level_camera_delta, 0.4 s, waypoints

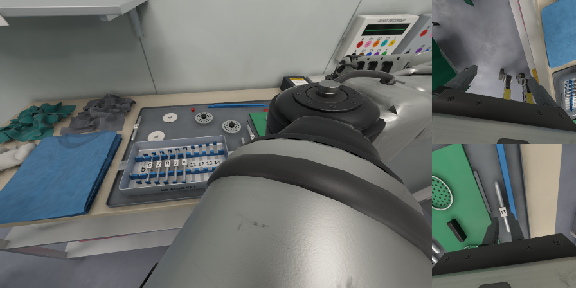R 421 397 492, 0 100 0, 100 0 10, 22. L -518 210 -73, 0 100 0, 50 0 87, 110. Base. Head -60 48. Camera 466, 0 74 67, 100 0 0

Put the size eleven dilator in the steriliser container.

R495531500502500481500 B500500500
